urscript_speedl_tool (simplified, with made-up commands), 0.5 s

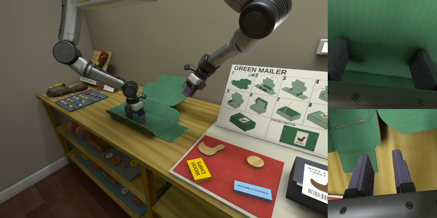R 100 333 812, -54 84 10, 62 31 72, 29. L -190 464 815, 0 100 0, 78 0 -63, 90. Base. Camera 478, -3 45 89, 100 7 0

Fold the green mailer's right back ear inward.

right: speedl(in_tool([-0.018, 0.002, 0.021, -0.20, 0.05, 0.06]), a=5)
right: rq_move(255)
left: speedl(in_tool([0.000, 0.000, 0.000, 0.00, 0.00, 0.00]), a=5)
left: rq_move(11)
set_base([0.000, 0.000, 0.000])
